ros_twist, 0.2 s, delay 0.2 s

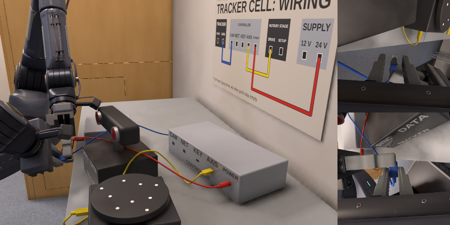R 416 -100 94, -17 74 -66, 47 -53 -71, 15. L 429 -75 94, 46 -54 -70, 45 -54 71, 30. Base. Camera 900 -596 415, -35 89 -30, 93 36 0

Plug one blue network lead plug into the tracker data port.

right_twist: {linear: {x: -0.001, y: -0.001, z: -0.003}, angular: {x: -0.03, y: 0.00, z: 0.01}}
right_gripper: {position: 0.000}
left_twist: {linear: {x: -0.095, y: 0.117, z: 0.107}, angular: {x: 0.26, y: 0.20, z: 0.00}}
left_gripper: {position: 0.030}
cmd_vel: {linear: {x: 0.000, y: 0.000}, angular: {z: 0.00}}
